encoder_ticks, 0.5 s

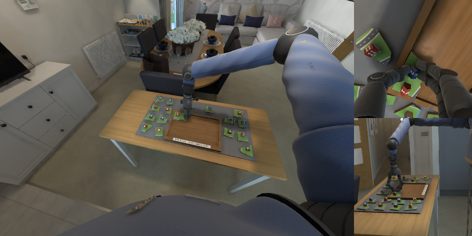R joints 96 24 -118 97 -64 3 -26, 760 -89 55, -2 1 -100, -99 -15 1, 15, tips 0 -18 177, 15 17 178, -15 21 178. Torso joints 775. Base. Camera 135 -6 765, 63 -1 -77, -2 -100 0
3144,2326,705,3157,1319,2084,1749,15,0,-18,177,15,17,178,-15,21,178,775,0,0,2048

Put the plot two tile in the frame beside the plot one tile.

3139,2324,704,3150,1322,2082,1745,13,0,-16,176,15,17,178,-15,18,177,775,0,0,2048
